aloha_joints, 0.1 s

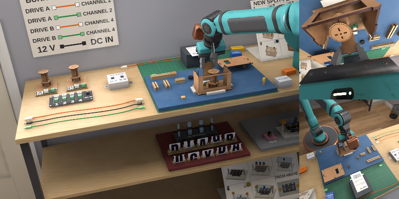R joints -43 -2 107 -10 55 28, 552 418 110, 35 13 -93, -34 94 0, 43. Camera -995 382 808, 86 17 -48, 15 -99 -8
[-0.757, -0.037, 1.867, -0.181, 0.962, 0.487, 0.39]

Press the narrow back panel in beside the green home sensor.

[-0.755, -0.036, 1.885, -0.184, 0.944, 0.490, 0.30]
